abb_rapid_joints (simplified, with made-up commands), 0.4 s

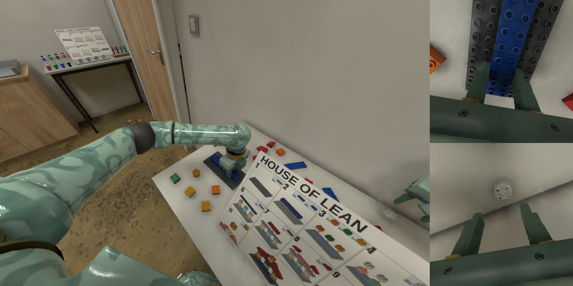R joints 110 70 -119 92 -122 75 -133, 520 -490 851, 18 -17 -97, 66 75 0, 52. L joints 80 19 -89 84 101 -99 -23, 513 66 786, 1 0 -100, 87 -49 1, 31. Torso joints 266. Base. Camera 171 26 1302, 66 23 -71, 32 -95 0
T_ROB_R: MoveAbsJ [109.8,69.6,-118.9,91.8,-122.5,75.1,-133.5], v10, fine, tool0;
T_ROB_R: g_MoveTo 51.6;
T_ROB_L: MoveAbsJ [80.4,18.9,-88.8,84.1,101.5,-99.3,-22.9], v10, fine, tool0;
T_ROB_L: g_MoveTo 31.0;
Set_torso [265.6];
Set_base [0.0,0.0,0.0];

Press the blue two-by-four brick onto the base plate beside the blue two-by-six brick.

T_ROB_R: MoveAbsJ [110.0,69.6,-118.9,91.8,-122.4,75.3,-133.6], v10, fine, tool0;
T_ROB_L: MoveAbsJ [80.2,18.8,-88.8,83.9,101.4,-99.1,-23.2], v10, fine, tool0;
T_ROB_L: g_MoveTo 0.0;
Set_torso [264.7];
Set_base [0.0,-0.1,0.0];
